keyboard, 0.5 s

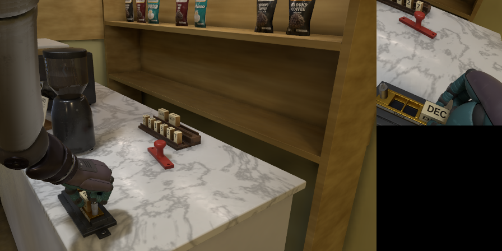R -199 370 555, -19 94 28, 80 -2 60, 7, tips 16 31 124, 15 62 125, 7 44 67, -9 41 60, -21 41 54. Base. Camera 414, 1 34 94, 100 -2 0

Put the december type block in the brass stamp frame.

> z11 thumb 0 -15 2 index 0 13 1 middle 0 -2 4 ring 0 -1 5 little 0 -1 4
